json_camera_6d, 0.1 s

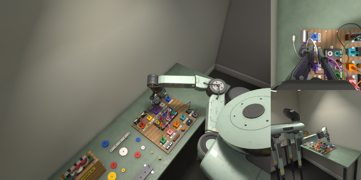R 197 49 1289, 38 42 83, 71 44 -55, 11. Base. Camera 1129, -14 -67 -73
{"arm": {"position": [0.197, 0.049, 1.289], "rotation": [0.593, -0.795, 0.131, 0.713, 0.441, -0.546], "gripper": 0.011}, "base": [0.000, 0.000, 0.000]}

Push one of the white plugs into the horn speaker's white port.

{"arm": {"position": [0.197, 0.064, 1.309], "rotation": [0.592, -0.795, 0.130, 0.715, 0.445, -0.539], "gripper": 0.006}, "base": [0.000, 0.000, 0.000]}
